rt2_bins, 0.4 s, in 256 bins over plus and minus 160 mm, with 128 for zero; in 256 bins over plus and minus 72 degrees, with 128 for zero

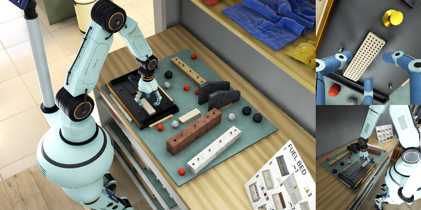R 350 59 66, -4 0 -100, 100 3 -4, 59, tips 0 -39 146, 32 18 146, -32 19 146. Base. Camera -273 -1142 1436, 34 61 -72, 85 -53 -5

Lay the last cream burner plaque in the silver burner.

0 157 96 150 129 127 169 146 128 128 128 128 128 128 128 128 128 128 128 128
